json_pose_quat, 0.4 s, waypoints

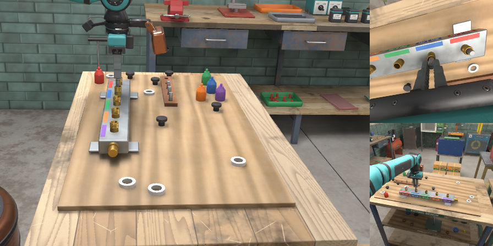R 659 -24 122, -1 0 -100, -7 100 0, 11. Camera 788 -1309 525, 5 92 -40, 100 -4 5
{"arm": {"position": [0.659, -0.024, 0.122], "rotation": [0.003, 0.034, -0.999, -0.001], "gripper": 0.011}}

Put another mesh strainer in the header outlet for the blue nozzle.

{"arm": {"position": [0.659, -0.025, 0.110], "rotation": [0.002, 0.034, -0.999, -0.001], "gripper": 0.009}}
